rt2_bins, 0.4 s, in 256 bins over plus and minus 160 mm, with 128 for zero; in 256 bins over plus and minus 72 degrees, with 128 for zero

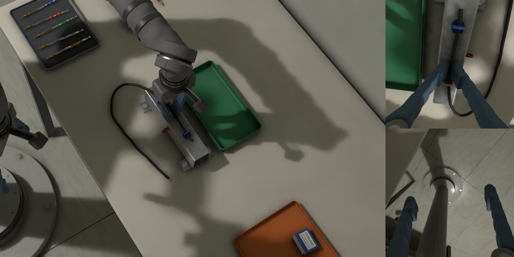R 400 -115 1089, 0 0 -100, 11 -99 0, 124. L 654 207 869, 0 0 -100, -64 -76 0, 6. Camera 828 -495 2252, -7 43 -90, 96 29 6

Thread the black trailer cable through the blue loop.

0 128 128 128 128 128 128 0 130 126 127 128 128 128 255
